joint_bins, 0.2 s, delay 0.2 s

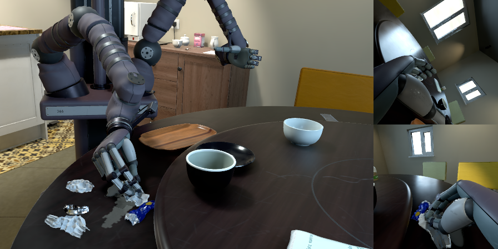R joints -36 74 -29 56 92 -27 -25, 860 61 -16, 65 31 -69, 67 -67 32, 0, tips 14 38 140, 24 43 141, 7 49 142, -9 35 61, -23 34 55. L joints 79 1 0 127 98 88 -52, 365 459 209, 76 -63 15, -64 -77 3, 114, tips 15 24 137, 21 -109 141, 4 -109 141, -13 -110 136, -28 -111 118. Torso joints 383. Camera 1516 -4 359, -91 24 -33, 24 97 5

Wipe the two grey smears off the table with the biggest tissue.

128 128 128 128 128 128 128 0 128 128 128 128 128 128 128 128 128 128 128 128 128 128 128 128 128 128 128 128 128 128 255 128 128 128 128 128 128 128 128 128 128 128 128 128 128 128 128
